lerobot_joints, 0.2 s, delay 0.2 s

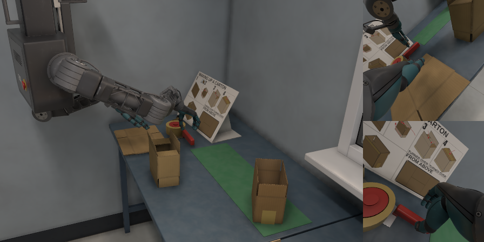R joints 60 20 -81 74 26 -70 77, 646 -79 887, 0 -1 -100, 97 -23 1, 44, tips 15 18 124, 21 76 126, 4 76 126, -13 77 122. L joints -6 14 -33 126 4 -83 10, 365 58 886, -11 5 -99, -88 45 12, 30, tips 55 -104 75, 27 -144 97, 4 -153 102, -17 -142 101. Torso joints 429. Base. Camera -280 -1412 1652, 50 76 -41, 84 -55 1
{"right_j1.pos": 59.9, "right_j2.pos": 20.1, "right_j3.pos": -80.5, "right_j4.pos": 74.4, "right_j5.pos": 26.3, "right_j6.pos": -69.7, "right_j7.pos": 76.9, "right_grip.pos": 45, "right_thumb_x.pos": 15.4, "right_thumb_y.pos": 17.6, "right_thumb_z.pos": 124.4, "right_index_x.pos": 21.1, "right_index_y.pos": 76.1, "right_index_z.pos": 125.6, "right_middle_x.pos": 4.2, "right_middle_y.pos": 76.4, "right_middle_z.pos": 125.6, "right_ring_x.pos": -12.6, "right_ring_y.pos": 77.0, "right_ring_z.pos": 121.5, "left_j1.pos": -5.9, "left_j2.pos": 14.4, "left_j3.pos": -32.7, "left_j4.pos": 126.0, "left_j5.pos": 4.3, "left_j6.pos": -83.2, "left_j7.pos": 10.4, "left_grip.pos": 31, "left_thumb_x.pos": 55.3, "left_thumb_y.pos": -103.5, "left_thumb_z.pos": 74.5, "left_index_x.pos": 26.9, "left_index_y.pos": -143.6, "left_index_z.pos": 96.8, "left_middle_x.pos": 4.2, "left_middle_y.pos": -153.3, "left_middle_z.pos": 101.8, "left_ring_x.pos": -17.0, "left_ring_y.pos": -142.2, "left_ring_z.pos": 101.0, "t1.pos": 428.7, "forward.pos": 0.0, "left.pos": 0.0, "turn_left.pos": 0.0}

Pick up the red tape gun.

{"right_j1.pos": 57.3, "right_j2.pos": 16.9, "right_j3.pos": -81.3, "right_j4.pos": 67.6, "right_j5.pos": 23.8, "right_j6.pos": -64.6, "right_j7.pos": 76.9, "right_grip.pos": 45, "right_thumb_x.pos": 15.3, "right_thumb_y.pos": 16.9, "right_thumb_z.pos": 124.5, "right_index_x.pos": 21.0, "right_index_y.pos": 75.7, "right_index_z.pos": 125.0, "right_middle_x.pos": 4.3, "right_middle_y.pos": 76.5, "right_middle_z.pos": 125.6, "right_ring_x.pos": -12.7, "right_ring_y.pos": 76.9, "right_ring_z.pos": 121.5, "left_j1.pos": -5.8, "left_j2.pos": 14.3, "left_j3.pos": -32.7, "left_j4.pos": 126.0, "left_j5.pos": 4.3, "left_j6.pos": -83.2, "left_j7.pos": 10.4, "left_grip.pos": 31, "left_thumb_x.pos": 54.8, "left_thumb_y.pos": -103.9, "left_thumb_z.pos": 75.3, "left_index_x.pos": 26.9, "left_index_y.pos": -143.5, "left_index_z.pos": 96.9, "left_middle_x.pos": 4.2, "left_middle_y.pos": -153.3, "left_middle_z.pos": 101.8, "left_ring_x.pos": -17.2, "left_ring_y.pos": -144.6, "left_ring_z.pos": 97.7, "t1.pos": 428.8, "forward.pos": 0.2, "left.pos": 0.0, "turn_left.pos": 0.0}
